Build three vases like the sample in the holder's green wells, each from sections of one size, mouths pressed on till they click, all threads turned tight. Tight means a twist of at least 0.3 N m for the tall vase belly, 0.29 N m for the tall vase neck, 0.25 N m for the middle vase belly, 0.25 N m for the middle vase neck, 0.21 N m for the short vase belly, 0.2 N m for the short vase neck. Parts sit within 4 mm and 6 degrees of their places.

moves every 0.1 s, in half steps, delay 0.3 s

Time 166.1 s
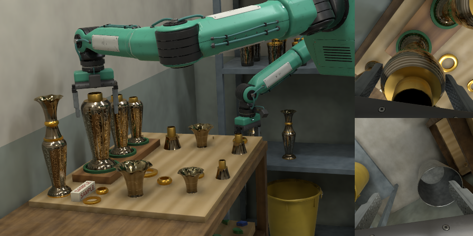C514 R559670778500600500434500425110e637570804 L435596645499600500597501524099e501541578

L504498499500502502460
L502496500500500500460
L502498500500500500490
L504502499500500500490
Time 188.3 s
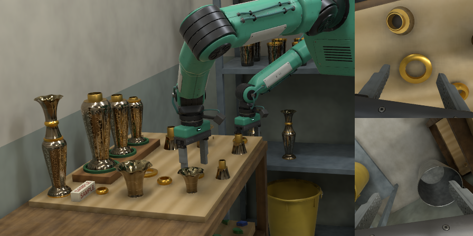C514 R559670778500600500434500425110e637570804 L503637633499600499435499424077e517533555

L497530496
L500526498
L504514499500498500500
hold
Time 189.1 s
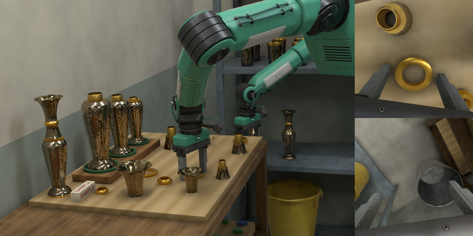C514 R559670778500600500434500425110e637570804 L502643633499600499435499424077e516537557

L504500501500500500460
L504500501500500500490
L504496501500500500490
L502484502500500500490
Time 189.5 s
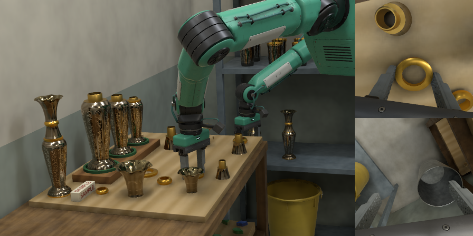C514 R559670778500600500434500425110e637570804 L502644632499600499435499424058e516537557

L500466500
L498442502
L493420507500498500500
L481408518500496500500
L468406526500494500500
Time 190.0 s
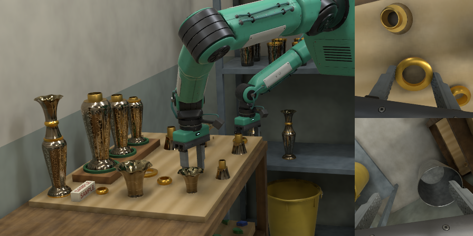C514 R559670778500600500434500425110e637570804 L502637633499600499435499424058e517533555

L455410535498494500500
L447418542498494500500
L440426550
L436430552500496500500
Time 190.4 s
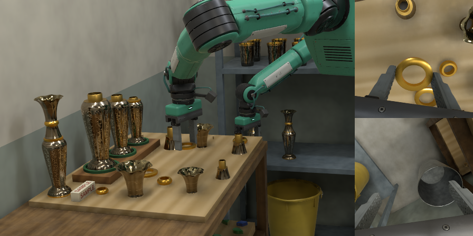C514 R559670778500600500434500425110e637570804 L496617638499600499438499421058e518530554

L434432553500494502500e460532548
L433436555500494502500e457528555
L429438558500494502500e453528565
L431442557500494500500
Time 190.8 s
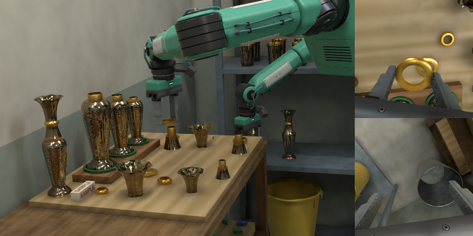C514 R559670778500600500434500425110e637570804 L482602649500600499441499419058e512536562

L429444558498494502500
L428446560498494502500
L424452563500494502500
L424462563500494502500
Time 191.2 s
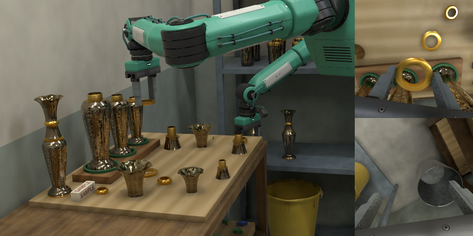C514 R559670778500600500434500425110e637570804 L466590661500600499445500416058e502541576

L433484555
L447504546500496502500
L469518528
L486522511e495504519
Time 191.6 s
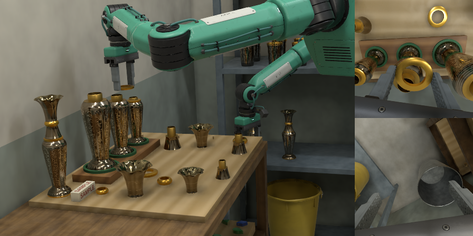C514 R559670778500600500434500425110e637570804 L450582674501600499448500414058e494544594

L498516500
L502504500500500502500
hold
hold
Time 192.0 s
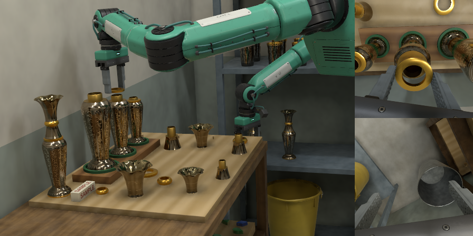C514 R559670778500600500434500425110e637569804 L445587678500600499449499414058e493545599

hold
L506500501
L511502504
L509506503
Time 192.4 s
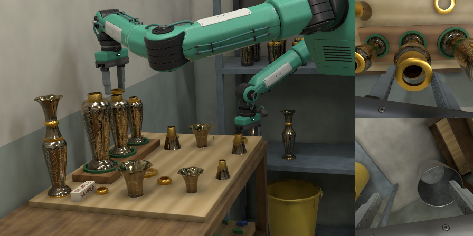C514 R559670778500600500434500425110e637569804 L445587678500600499449499414058e493545599

L504508501
L504508501
L504508501
L504510499
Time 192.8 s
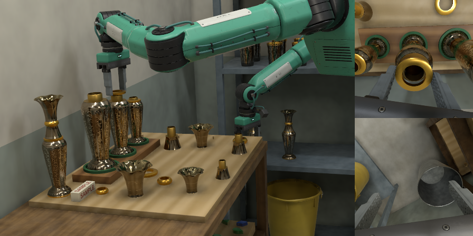C514 R559670778500600500434500425110e637569804 L446588678500600499449499414058e493546599

L504510499
L504508499
L504508501
L502508502
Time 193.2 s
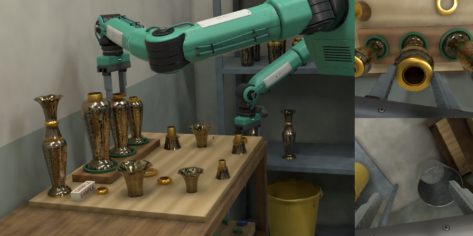C514 R559670778500600500434500425110e637569804 L446591678500600499449499414058e493547599

L502508502
L504508499
L504496499
hold
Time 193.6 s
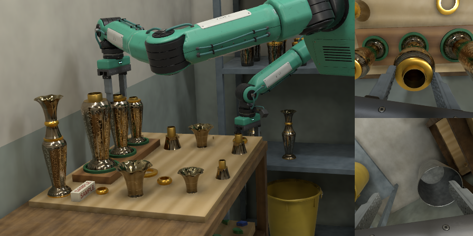C514 R559670778500600500434500425110e637569804 L446593679500600499449499414058e493548599

hold
hold
hold
hold
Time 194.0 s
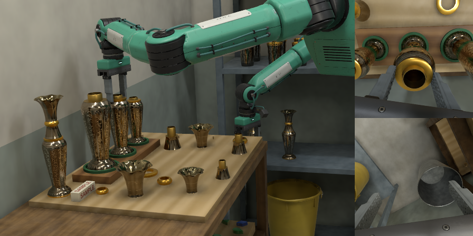C514 R559670778500600500434500425110e637570804 L446593679500600499449499414058e493548599

L502498500500500500529
hold
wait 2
L504496499
L504486499
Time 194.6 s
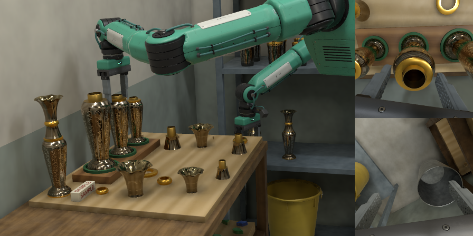C514 R559670778500600500434500425110e637569804 L446593679500600499449499414083e493548599

L504472499
L512458500
L524452496
L546464484
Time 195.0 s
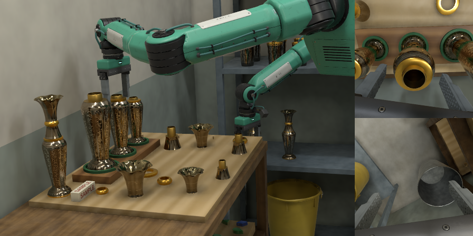C514 R559670778500600500434500425110e637569804 L446592678500600499449499414087e493547599

L570482469
L579506451
L576524435
L562542426
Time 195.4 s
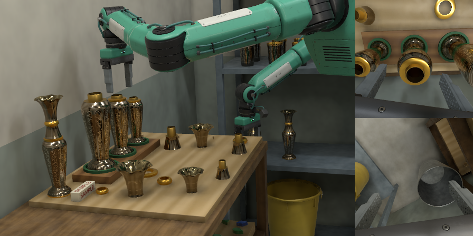C514 R559670778500600500434500425110e637569804 L453584676499600499449499414087e495545593

L548554420
L531564425
L520576429
L508586442
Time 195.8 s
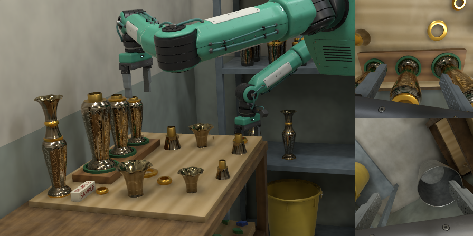C514 R559670778500600500434500425110e637569804 L467590663499600499449499414087e503542575

L502592453
L500596465
L499598474
L499592484e494518511
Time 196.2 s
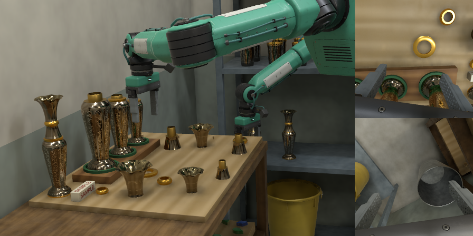C514 R559670778500600500434500425110e637570804 L469608649499600499449499414087e509540565

L501580492502500500500
L502558498
L504546497
L502522500
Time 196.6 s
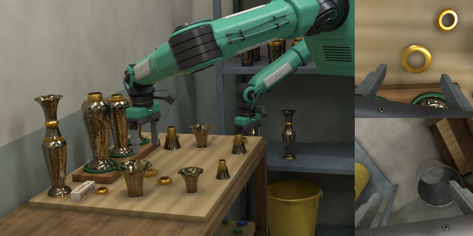C514 R559670778500600500434500425110e637570804 L468628643499600499449499414087e509543566

hold
hold
hold
hold
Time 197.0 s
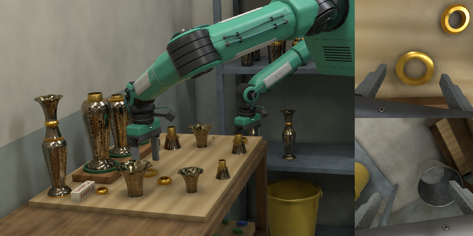C514 R559670778500600500434500425110e637570804 L468637643500600500449500414087e509546567

L498510498
L495524497
L498530498
L500526500
hold
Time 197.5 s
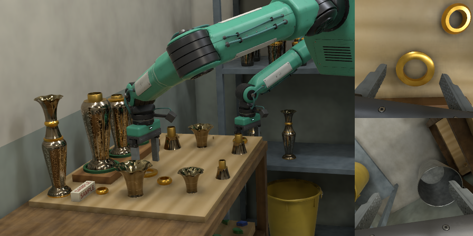C514 R559670778500600500434500425110e637570804 L468639643500600500449499414087e509547568

L504502499
hold
hold
L502498500500500500460
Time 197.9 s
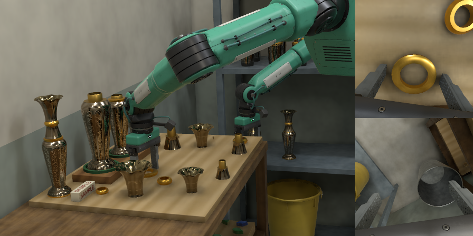C514 R559670778500600500434500425110e637570804 L467643643500600500449499414087e508549569

L502498500500500500460
L502498502500500500460
L502498502500500500490
L502496502500500500490
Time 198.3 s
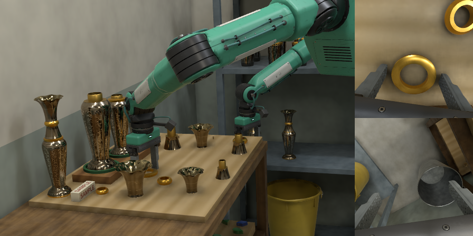C514 R559670778500600500434500425110e637570804 L467643643499600499449499414068e508549569

L502482502500500500490
L502464500500498500500
L502442498
L502424500500496500500
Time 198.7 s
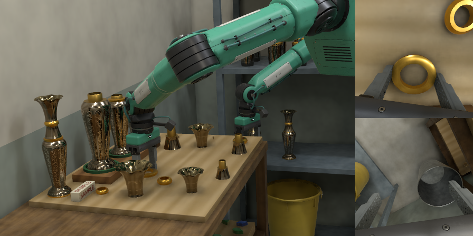C514 R559670778500600500434500425110e637570804 L467643643500600499449499414068e508549569

L500408500500494500500
L500400500500492500500
L498394500500490500500
L496392499498490500500
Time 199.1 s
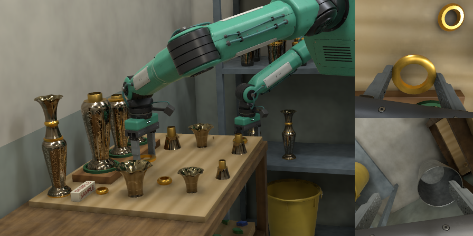C514 R559670778500600500434500425110e637570804 L467627643499600499452499412068e510543565

L492392499498490500500
L488394502500490500500
L480398504500492500500
L472398503500490500500
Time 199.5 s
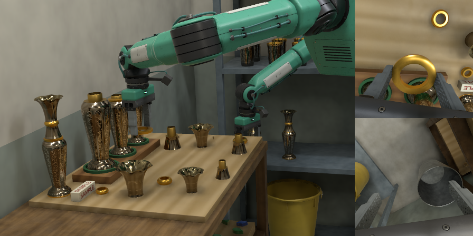C514 R559670778500600500434500425110e637570804 L466605643499600499459499409068e511537563

L460404503500490500500
L444414504498490500500e472502536
L426436505498490500500e465510551
L412458508500492502500e460512560
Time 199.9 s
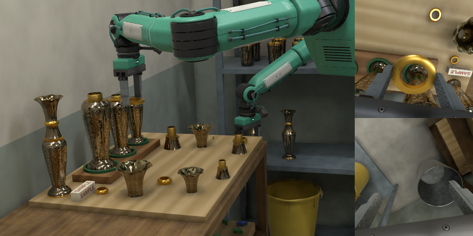C514 R559670778500600500434500425110e637570804 L459583643500600500465500406068e509536565

L414488506500492502500e464516559
L423504504498494502500
L450516503498496502500
L476522502
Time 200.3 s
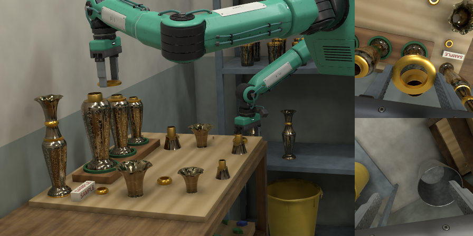C514 R559670778500600500434500425110e637570804 L442574645500600500471500404068e502538576

L494516499
hold
hold
hold
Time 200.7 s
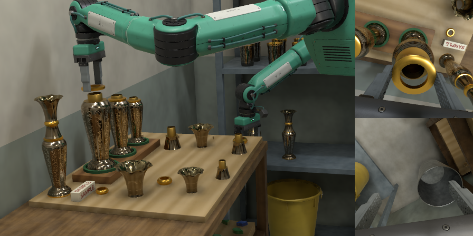C514 R559670778500600500434500425110e637569804 L434578645500600499473499404068e500540581

hold
L507498503
L511500504
L511504502
L506508501
L504510499
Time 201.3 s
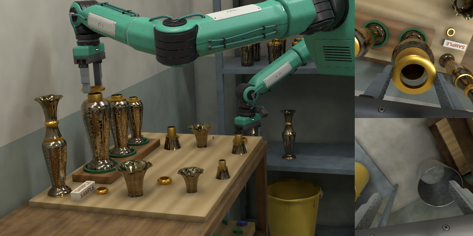C514 R559670778500600500434500425110e637569804 L435578645500600499473499404068e500540580

L504510499
L504508499
L504508499
L504508501
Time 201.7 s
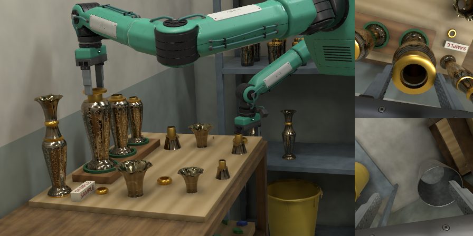C514 R559670778500600500434500425110e637569804 L435581645500600499473499404068e500541580

L504508501
L504508501
L504508499
L504508499
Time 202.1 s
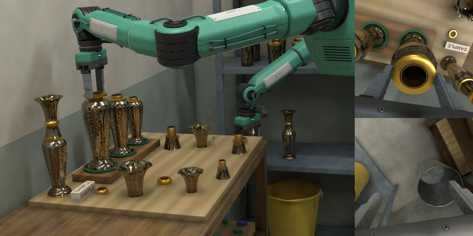C514 R559670778500600500434500425110e637569804 L435583645499600499473499404068e500541580

L504508499
L504508501
L504496499
L502496500
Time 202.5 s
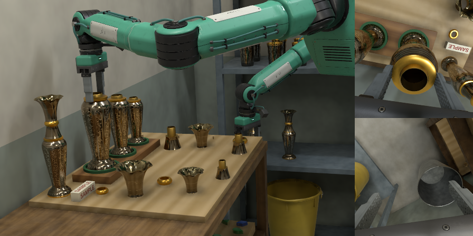C514 R559670778500600500434500425110e637569804 L435585645500600499473499404068e500541579

hold
hold
hold
hold
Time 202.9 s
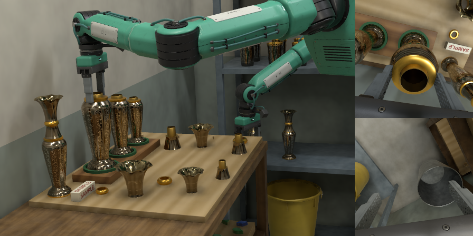C514 R559670778500600500434500425110e637569804 L435585645500600499473499404068e500542580

L504498501500500500518
hold
hold
L502496500
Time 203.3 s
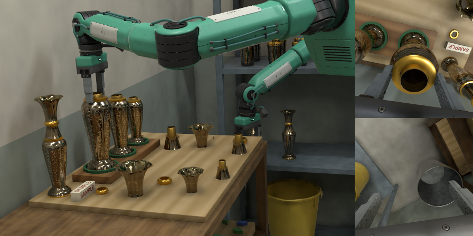C514 R559670778500600500434500425110e637569804 L435585645500600499473499404069e500542580

L502492500
L504480499
L506466499
L514456497
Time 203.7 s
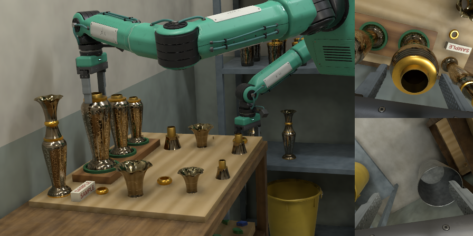C514 R559670778500600500434500425110e637569804 L435585645500600499473499404086e500542580

L528458495
L555474490500504500500
L583494485500508500500
L600514480500510500500
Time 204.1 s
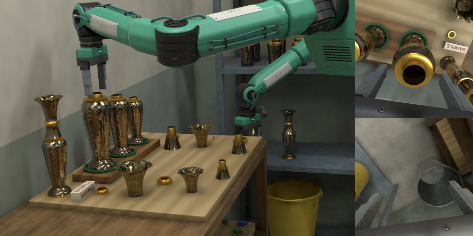C514 R559670778500600500434500425110e637569804 L438578645500600499473499404086e501540578

L606526479502510500500
L608536478502510498500
L606540481500512498500
L604544481500512498500
